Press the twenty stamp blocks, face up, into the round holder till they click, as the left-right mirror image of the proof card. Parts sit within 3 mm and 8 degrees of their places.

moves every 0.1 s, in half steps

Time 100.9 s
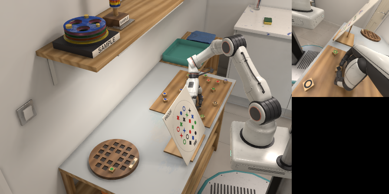C537 R578796615529595488451504413009t525543655i525584657m509562597r486558586l470557578e607669583

R499500497
R500500496
R500500496
hold
hold
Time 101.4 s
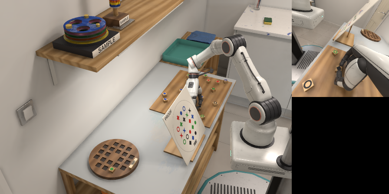C537 R578796614529595488451504413009t525543655i525584657m509562597r486558586l470557578e607669583

Rt499502500i500499500
Rt500499500i500499500
R501498498i500501500
Rt501498500i500502500
Rt500497500i499503500
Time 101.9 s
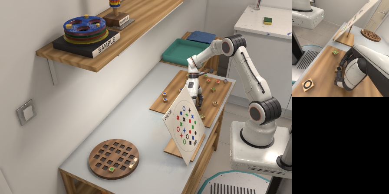C537 R578796614529595488451504413010t525542655i525585657m509562597r486558586l470557578e607669583

Rt500494500i499508500m500500503r500500503l500499502
Rt498490501i498513499m500499504l500499503
Ri499512499m500499505r500498504l501498504
Rt499496500m500500505r500500503l500500502
Rr500500503l501500503
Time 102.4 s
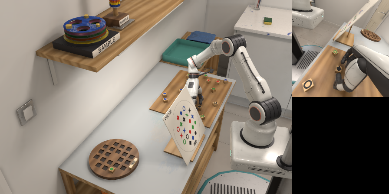C537 R578796614529595488451504413027t523532655i524600656m509561603r486557591l470555582e607669583

Rm500501503r500500503
hold
Rl500500501
hold
R501496498
hold
R501496498
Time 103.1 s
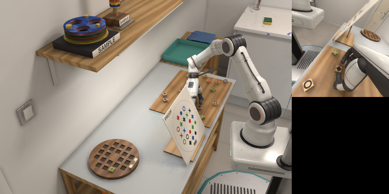C537 R578796614529595488451504413027t523532655i524600656m509562605r486557594l470555585e607669583

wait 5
R499496497
hold
hold
hold
R503492499502506501500
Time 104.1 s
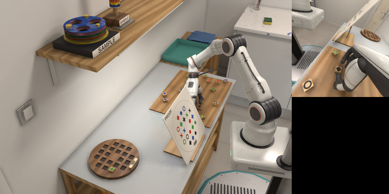C537 R578796614529595488451504413027t523532655i524600656m509562605r486557594l470555585e607668583

R503488499501512503500
R504486500502520504500
R506490499504526505500
R506488499505534508500
R507490500505540508500
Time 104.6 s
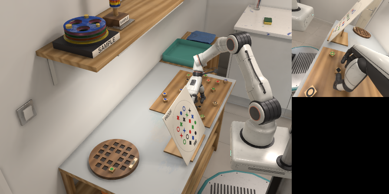C537 R579793614523596484433504425027t523532655i524600656m509562605r486557594l470555585e612663580

R507490500506542509500
R506492499506542509500
R506494499507542507500
R506494499508540505500
R506494499510540507500
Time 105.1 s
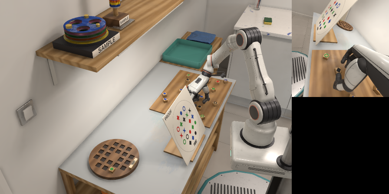C537 R579791615511598483409503458027t523532655i524600656m509562605r486557594l470555585e621655574

R506494499510542507500
R505496496509542504500
R505496496509542504500
R502496497512540503500
R501496498511540502500
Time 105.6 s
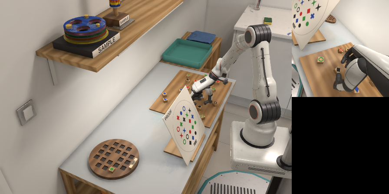C537 R580791615502599489400501497027t523532655i524600656m509562605r486557594l470555585e627647564

R502496497511540502500
R502496497512538500500
R502498497510534499500
R501498498508530498500
R499500497506524499500
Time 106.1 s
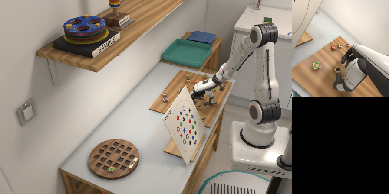C537 R581791615500600497406501533027t523532655i524600656m509562605r486557594l470555585e629642553

R499500497506518499500
R500500500506512499500
R499500497503506499500
hold
hold
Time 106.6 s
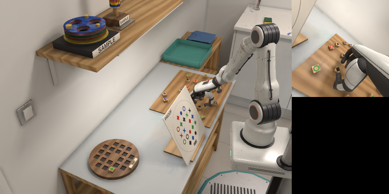C537 R581791615500600500409500543027t523532655i524600656m509562605r486557594l470555585e629641551

R500498500
hold
hold
hold
hold
hold
hold
R498500499
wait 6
R499508502t501507500i500495501
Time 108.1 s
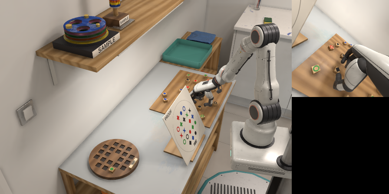C537 R580791615500600500409500542027t523532655i524600656m509562605r486557594l470555585e629641551

R497518505
R497522505500498500500i501495500
R498518503t500503500i501494500
R499512502i501494500
R500508500t500502500i500495500
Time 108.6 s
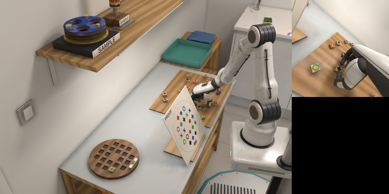C537 R580796616500600499409500542016t524540655i525593657m509562605r486557594l470555585e627643556

Rt500502500i500494500
Rt500503500i500494500
Rt500503500i501494500
Rt500504500i501494500
Rt500500499i500499499
